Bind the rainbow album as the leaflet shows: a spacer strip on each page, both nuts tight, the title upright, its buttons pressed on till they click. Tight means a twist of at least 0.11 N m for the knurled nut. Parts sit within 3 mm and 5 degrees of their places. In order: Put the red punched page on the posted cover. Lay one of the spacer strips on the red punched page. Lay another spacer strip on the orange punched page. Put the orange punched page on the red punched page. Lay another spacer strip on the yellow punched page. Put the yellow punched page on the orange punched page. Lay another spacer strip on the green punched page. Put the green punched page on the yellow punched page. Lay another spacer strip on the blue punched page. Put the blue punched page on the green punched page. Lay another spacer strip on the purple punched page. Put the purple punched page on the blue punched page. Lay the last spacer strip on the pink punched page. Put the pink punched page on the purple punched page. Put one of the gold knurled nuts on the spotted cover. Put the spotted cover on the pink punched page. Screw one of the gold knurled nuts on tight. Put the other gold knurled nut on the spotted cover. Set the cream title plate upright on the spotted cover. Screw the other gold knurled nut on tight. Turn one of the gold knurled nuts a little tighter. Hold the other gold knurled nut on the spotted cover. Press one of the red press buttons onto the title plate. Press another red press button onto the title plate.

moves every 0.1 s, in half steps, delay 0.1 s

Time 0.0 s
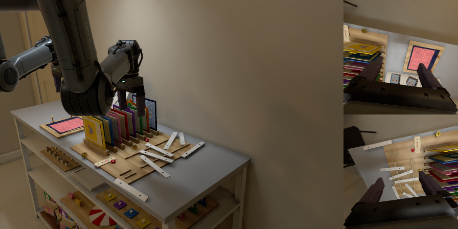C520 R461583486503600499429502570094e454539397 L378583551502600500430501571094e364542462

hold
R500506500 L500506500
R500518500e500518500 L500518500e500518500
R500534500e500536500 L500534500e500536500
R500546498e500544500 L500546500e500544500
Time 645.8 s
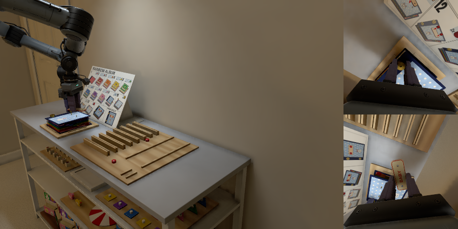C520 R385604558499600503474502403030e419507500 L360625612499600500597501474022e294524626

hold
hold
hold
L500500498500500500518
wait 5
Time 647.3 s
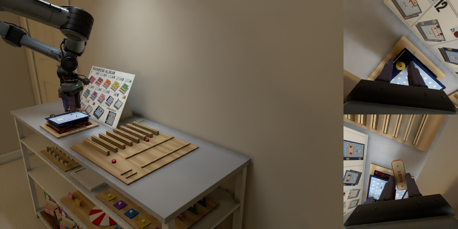C520 R385604558499600503474502403030e419507500 L360625612499600500597501475040e293523626

L494482495500492500500
L491482491500488500500
L487486485500482500500
L483492483500476500500
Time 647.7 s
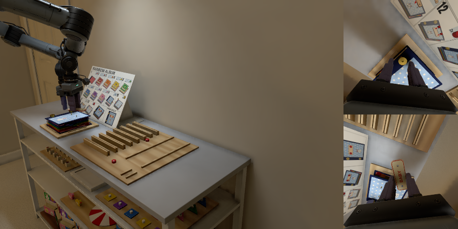C520 R385604558499600503474502403030e419507500 L358621610499600500599501484040e291524628

L481496484500474500500
L480498482500472500500
L480500480500468500500
L480502478500468500500
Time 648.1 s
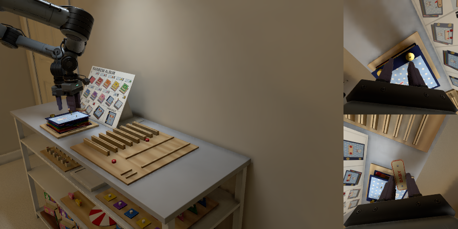C520 R385604558499600503474502403030e419507500 L353620606499600500600501507040e286526628

L480500478498470500500
L478500480500470500500
L478500480500468500500
L478500478500468500500e488504503
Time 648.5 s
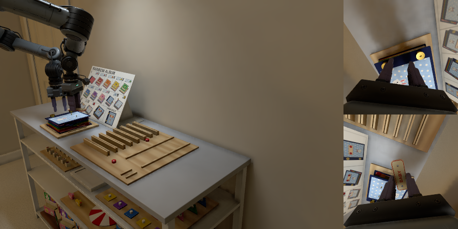C520 R385604558499600503474502403030e419507500 L349620602499600500596501528040e283529627

L480498480500470500500e495494508
L482498481500470500500e499490508
L482498481500472500500e499492508
L483500483498474500500e496498504
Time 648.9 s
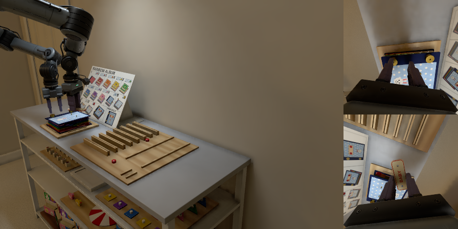C520 R385604558499600503474502403030e419507500 L344620598500600499587500550040e281529628

L487500485498478500500e496502500
L489500487500484500500e498498500
L493500491500490500500e502494504
L496500496500494500500e504492506
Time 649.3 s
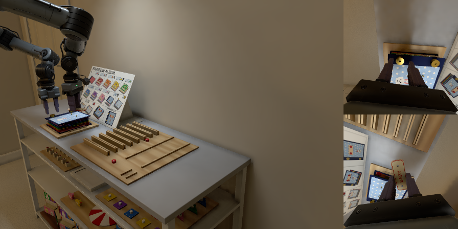C520 R385604558499600503474502403030e419507500 L341620594500600499578501562040e280528629

hold
L500500500500498500500
hold
hold
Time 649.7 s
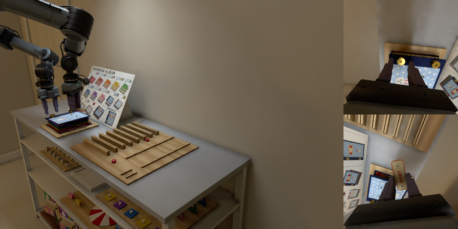C520 R385604558499600503474502403030e419507500 L341620594500600499577501564040e281527630

L500506502500500500503
L500512502500500500497
L500516502
L500518502
